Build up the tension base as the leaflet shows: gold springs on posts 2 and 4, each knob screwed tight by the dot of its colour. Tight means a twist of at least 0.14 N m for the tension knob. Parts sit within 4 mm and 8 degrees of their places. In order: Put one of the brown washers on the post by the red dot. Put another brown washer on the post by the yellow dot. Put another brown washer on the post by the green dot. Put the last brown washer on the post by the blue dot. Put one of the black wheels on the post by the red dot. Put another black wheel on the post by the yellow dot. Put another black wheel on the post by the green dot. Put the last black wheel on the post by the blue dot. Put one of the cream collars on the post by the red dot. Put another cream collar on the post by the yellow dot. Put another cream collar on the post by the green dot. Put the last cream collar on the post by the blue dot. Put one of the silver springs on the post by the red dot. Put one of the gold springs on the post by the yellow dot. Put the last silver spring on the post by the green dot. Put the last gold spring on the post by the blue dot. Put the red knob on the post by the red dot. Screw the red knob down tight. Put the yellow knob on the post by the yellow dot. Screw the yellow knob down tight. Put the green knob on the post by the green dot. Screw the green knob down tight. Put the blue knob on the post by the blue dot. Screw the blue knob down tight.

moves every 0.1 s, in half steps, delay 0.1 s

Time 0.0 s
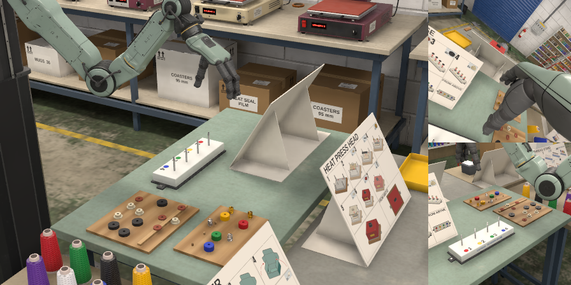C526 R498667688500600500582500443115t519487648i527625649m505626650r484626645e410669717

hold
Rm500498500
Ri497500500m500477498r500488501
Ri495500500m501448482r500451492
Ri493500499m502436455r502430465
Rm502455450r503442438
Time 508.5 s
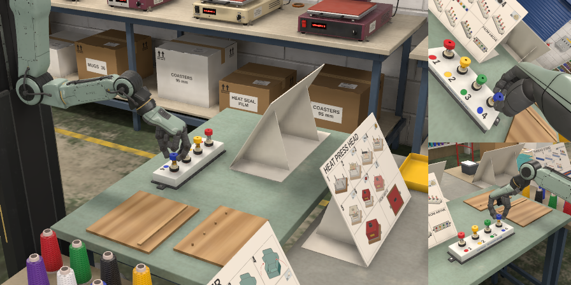C526 R463724692500600500596500473019t515538648i532573650m508579652r486552567e352678725

Rt500500499m500501499
R499500497t500499500i499499500m500502500
Rt501494500i499504499m500505500r500499501
Rt503489501i499509500m500507500r500498505
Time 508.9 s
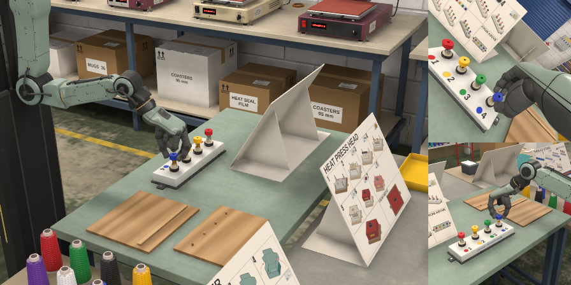C526 R463723691500600500596500472023t514536648i532576650m508581651r486552567e353678725

Rt504489500i499514499m500508499r500497508
Rt503490501i499514500m500508499r500497508
Rt502494500i500507500m500505499r500499506
Ri500501501m500501500r500500504
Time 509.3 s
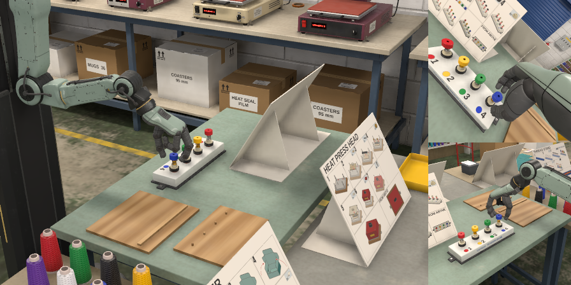C526 R462723691500600500596500472048t518524649i531591649m508591650r486548576e353678725

Rt501499500
hold
Rr500500501
hold
R500498500
R500496500
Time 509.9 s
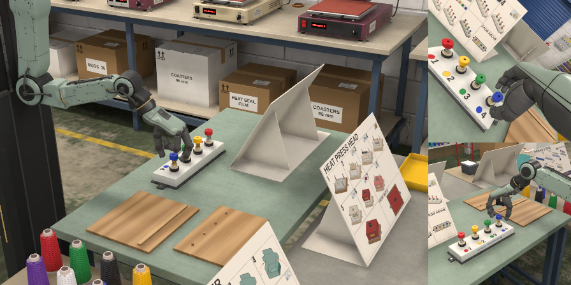C526 R462724691500600500596500472050t519522649i531590650m508591650r486549580e353678725

R500494500
R500492500
R500490500
R500486500
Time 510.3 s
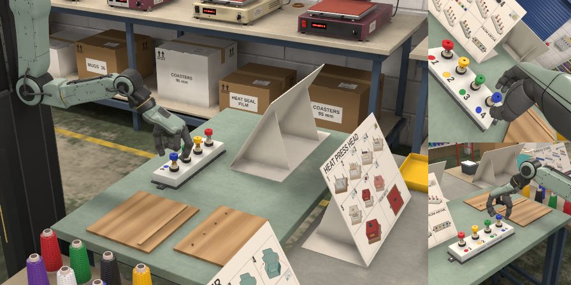C526 R462722691500600500596500472050t519522649i531590650m508591650r486549580e353678725

R500474500500502500500
R499460502500504500500
R496444503500510500500
R491432504500518500500
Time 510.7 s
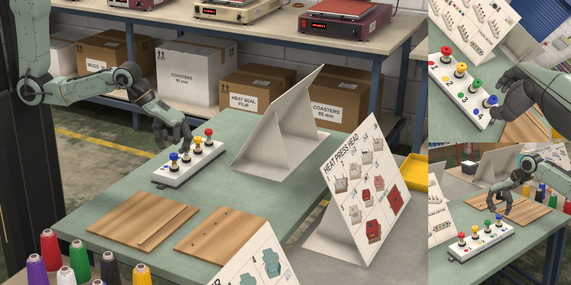C526 R462715691500600500595500470050t519522649i531590650m508591650r486549580e353678725

R489430508500524500500
R488434510502526501500
R489444508501524503500
R493454505499522502500
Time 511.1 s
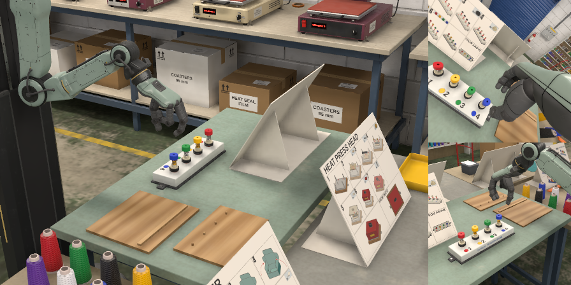C526 R460700693501600500588500453049t519522649i531590650m508591650r486549580e355679723

R495466504500518500500
R495478504502512501500
R496488503501506503500
R497498501
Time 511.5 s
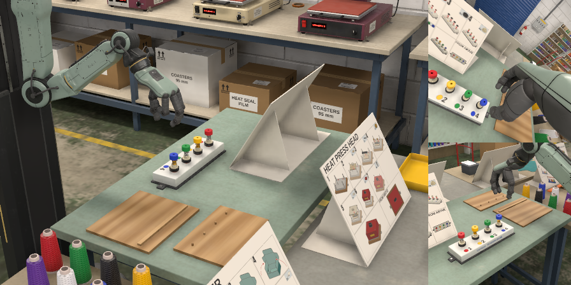C526 R458693694500600500582500443049t519522649i531590650m508591650r486549580e358679722

R500502500
hold
hold
hold
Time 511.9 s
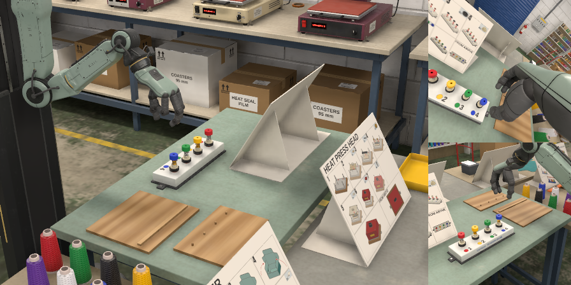C526 R458693694500600500582500443049t519522649i531590650m508591650r486549580e358679722

hold
hold
hold
hold
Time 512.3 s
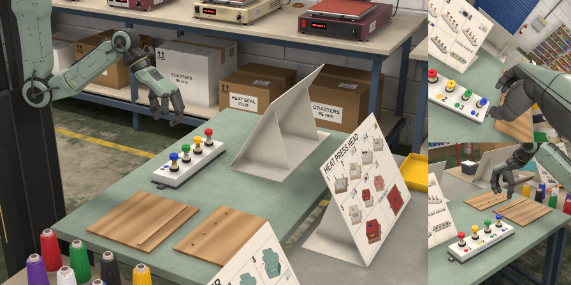C526 R458693694500600500582500443049t519522649i531590650m508591650r486549580e358679721

hold
hold
hold
hold
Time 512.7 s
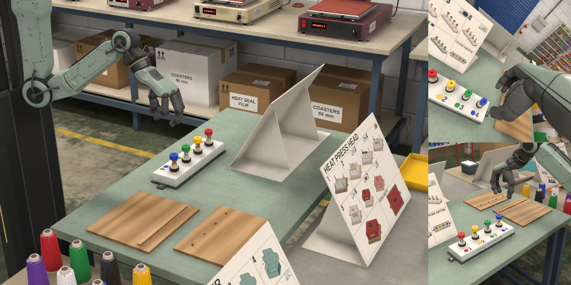C526 R458693694500600500582500443049t519522649i531590650m508591650r486549580e358679721

done
